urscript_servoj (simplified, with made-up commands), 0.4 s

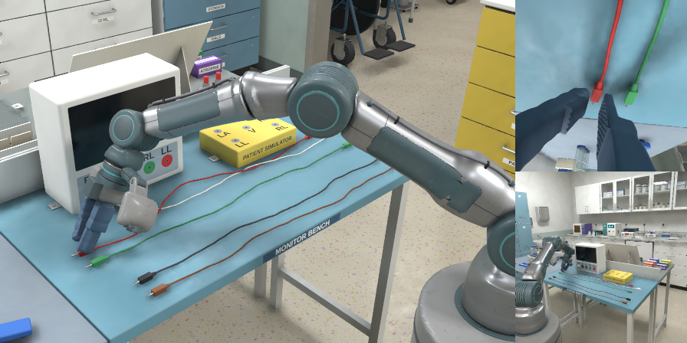R joints -46 57 57 34 52 -66, 499 650 27, -12 51 -85, -99 -10 8, 17. Torso joints 48. Base. Camera -559 832 805, 76 -40 -50, -45 -89 3
servoj([-0.8089, 0.9981, 1.0016, 0.5924, 0.9086, -1.1580])
rq_move(207)
set_torso([0.048])
set_base([0.000, 0.000, 0.0000])

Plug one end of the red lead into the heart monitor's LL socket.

servoj([-0.8087, 1.0130, 1.0044, 0.5998, 0.8944, -1.1704])
set_base([0.000, 0.000, -0.0003])
